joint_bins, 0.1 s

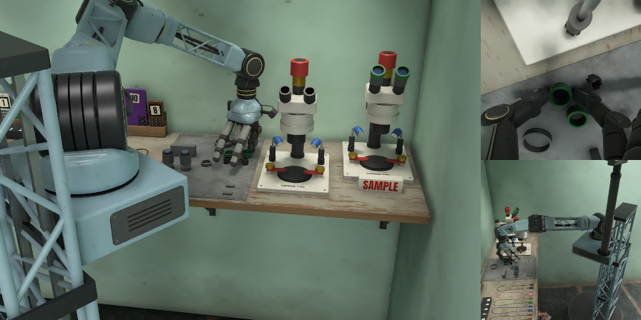R joints -58 79 -59 77 -110 -63 -26, 769 360 24, -1 0 -100, -97 -26 1, 34, tips 0 -31 176, 30 125 157, 0 27 179, -30 124 157. Torso joints 605. Base. Camera -305 -753 717, 62 66 -43, 73 -69 -1

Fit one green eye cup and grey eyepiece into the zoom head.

128 128 128 128 128 128 128 30 128 131 126 128 125 130 128 123 126 128 126 130 128 128 128 128
